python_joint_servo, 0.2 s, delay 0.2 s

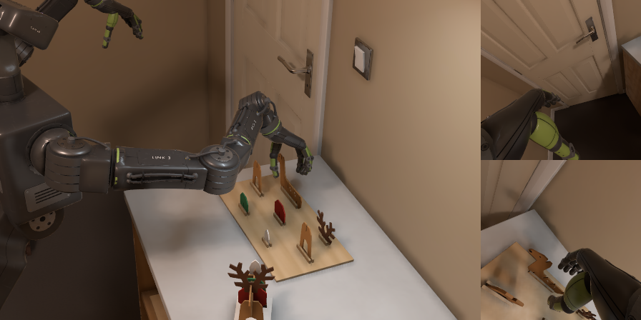R joints 79 30 -78 69 45 -81 49, 646 -253 896, -13 -21 -97, 96 -26 -7, 56, tips 15 11 124, 21 81 125, 4 83 125, -12 83 122, -28 85 110. L joints 77 56 -36 101 66 -103 30, 507 333 1118, 0 0 -100, -100 0 0, 96, tips 15 12 123, 21 -106 124, 4 -106 125, -13 -107 122, -28 -104 102. Torso joints 383. Base. Camera -479 -1408 1947, 54 65 -53, 77 -63 1
right.servo_j([1.371, 0.528, -1.353, 1.203, 0.782, -1.419, 0.862])
right.gripper.move(0.056)
right.move_thumb(0.015, 0.011, 0.124)
right.move_index(0.021, 0.081, 0.125)
right.move_middle(0.004, 0.083, 0.125)
right.move_ring(-0.012, 0.083, 0.122)
right.move_little(-0.028, 0.085, 0.110)
left.servo_j([1.345, 0.973, -0.637, 1.760, 1.153, -1.792, 0.520])
left.gripper.move(0.096)
left.move_thumb(0.015, 0.012, 0.123)
left.move_index(0.021, -0.106, 0.124)
left.move_middle(0.004, -0.106, 0.125)
left.move_ring(-0.013, -0.107, 0.122)
left.move_little(-0.028, -0.104, 0.102)
torso.move(0.383)
base.move(0.000, 0.000, 0.000)

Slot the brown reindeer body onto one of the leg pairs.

right.servo_j([1.363, 0.529, -1.354, 1.204, 0.777, -1.411, 0.865])
right.gripper.move(0.027)
right.move_thumb(0.015, 0.027, 0.125)
right.move_index(0.021, 0.069, 0.125)
right.move_middle(0.004, 0.068, 0.125)
right.move_ring(-0.012, 0.071, 0.122)
right.move_little(-0.028, 0.068, 0.110)
